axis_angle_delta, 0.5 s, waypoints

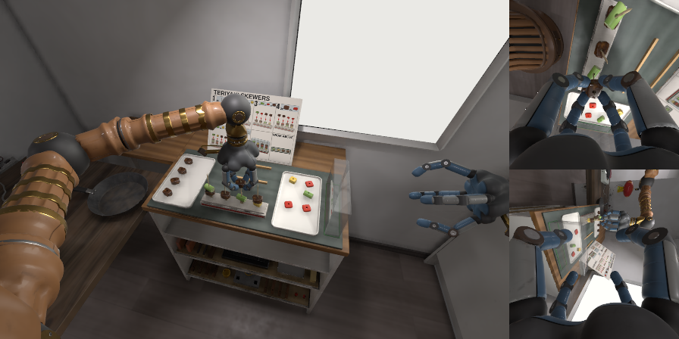R 561 -392 260, 12 94 -33, 73 14 67, 112, tips 0 -66 179, 66 0 179, 0 66 178, -66 0 178. L 651 124 156, 0 0 -100, 56 83 0, 32, tips 0 25 179, 23 -1 179, 0 -26 180, -24 0 179. Base. Head 7 45. Camera 117 8 758, 70 9 -71, 12 -99 0

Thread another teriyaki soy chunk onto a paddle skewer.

right position: 0.0 0.0 0.0; gripper: 11.2; thumb: 0.0 0.0 0.0; index: 0.0 0.0 0.0; middle: 0.0 0.0 0.0; ring: 0.0 0.0 0.0
left position: -0.2 0.1 -5.3; rotation: -0.53 -0.81 0.26 0.1; gripper: 1.7; thumb: 0.0 -1.0 -0.4; index: -1.2 0.1 -0.6; middle: -0.1 1.6 -0.8; ring: 1.3 -0.2 -0.7
base: 0.0 0.0 0.0
